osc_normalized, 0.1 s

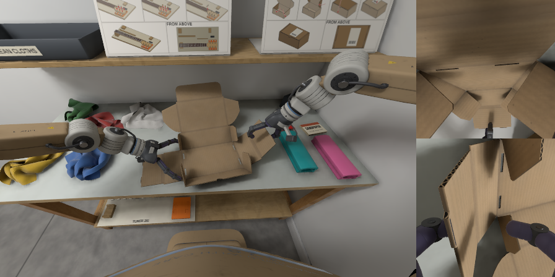R 453 -213 893, 13 39 -91, -9 92 38, 40, tips 0 -29 130, 0 28 131. L 418 96 828, 9 -76 -64, 99 10 3, 126, tips 0 88 137, 0 -86 139. Base. Head -3 49. Camera 105 -4 1307, 65 -3 -76, -5 -100 0

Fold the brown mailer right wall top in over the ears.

[0.003, -0.002, 0.127, 0.000, 0.000, 0.000, 0.37, 0.000, 0.000, 0.000, 0.000, 0.000, 0.000, -0.021, 0.022, -0.030, 0.045, 0.027, 0.043, -1.00, 0.000, 0.083, -0.070, 0.000, -0.083, -0.059, 0.000, 0.000, 0.000, 0.000, 0.000]
